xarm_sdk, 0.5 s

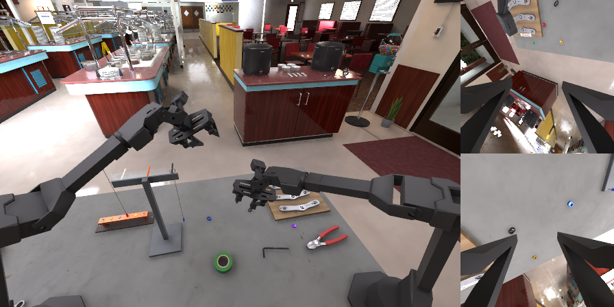R 387 -92 116, 29 30 -91, 6 94 33, 53. L 463 28 354, 48 -55 -68, 16 82 -55, 66. Camera -73 -6 684, 80 -6 -59, -7 -100 0
right.set_servo_cartesian([386.7, -92.0, 116.0, 160.2, 14.9, 171.3])
right.set_gripper_position(683)
left.set_servo_cartesian([462.7, 27.7, 354.1, -141.0, 28.6, -169.5])
left.set_gripper_position(850)

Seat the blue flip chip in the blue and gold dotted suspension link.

right.set_servo_cartesian([406.3, 2.9, 82.2, 172.5, 27.8, 209.7])
left.set_servo_cartesian([462.7, 27.7, 354.0, -141.0, 28.6, -169.5])
